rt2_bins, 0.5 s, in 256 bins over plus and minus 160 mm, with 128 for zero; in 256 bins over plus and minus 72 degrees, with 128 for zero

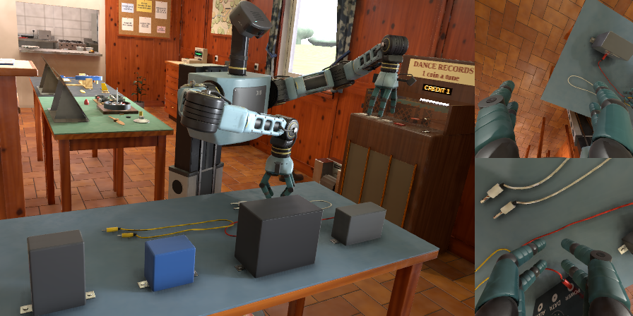R 338 -122 100, 0 3 -100, 91 40 1, 21, tips 19 -19 131, 19 19 132, -19 19 131, -19 -19 131. L 487 278 359, 0 0 -100, 0 -100 0, 112, tips 19 66 131, 19 -66 131, -19 -66 131, -19 66 131. Base. Camera 926 -1155 571, -56 77 -29, 79 61 9

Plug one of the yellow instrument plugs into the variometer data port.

0 125 124 128 128 128 128 207 128 128 128 128 128 128 128 128 128 128 128 128 128 128 128 128 128 128 0 128 128 128 128 128 128 128 128 128 128 128 128 128 128 128
